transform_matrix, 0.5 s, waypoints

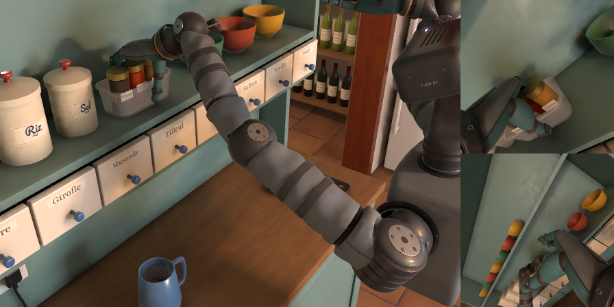R 352 -146 696, 44 88 17, 90 -44 -2, 96, tips 15 -12 123, 21 106 124, 4 106 125, -13 107 122, -28 104 102. L 672 107 491, 32 8 -95, -95 3 -31, 83, tips 16 3 125, 21 -98 125, 4 -91 126, -13 -95 122, -27 -90 109. Camera -89 774 942, 52 -67 -54, -80 -60 -1
right matrix: -0.061 0.898 0.436 0.352 -0.163 -0.440 0.883 -0.146 0.985 -0.018 0.173 0.696; gripper: 0.096; thumb: 0.015 -0.012 0.123; index: 0.021 0.106 0.124; middle: 0.004 0.106 0.125; ring: -0.013 0.107 0.122; little: -0.028 0.104 0.102
left matrix: -0.001 -0.949 0.316 0.672 -0.997 0.027 0.079 0.107 -0.083 -0.315 -0.945 0.491; gripper: 0.083; thumb: 0.016 0.003 0.125; index: 0.021 -0.098 0.125; middle: 0.004 -0.091 0.126; ring: -0.013 -0.095 0.122; little: -0.027 -0.090 0.109

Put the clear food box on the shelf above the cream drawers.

right matrix: -0.061 0.898 0.436 0.352 -0.163 -0.440 0.883 -0.146 0.985 -0.017 0.173 0.696
left matrix: 0.000 -0.949 0.317 0.671 -0.996 0.028 0.084 0.106 -0.088 -0.315 -0.945 0.490; gripper: 0.089; thumb: 0.016 0.007 0.125; index: 0.021 -0.101 0.126; middle: 0.004 -0.095 0.126; ring: -0.013 -0.100 0.122; little: -0.027 -0.095 0.107
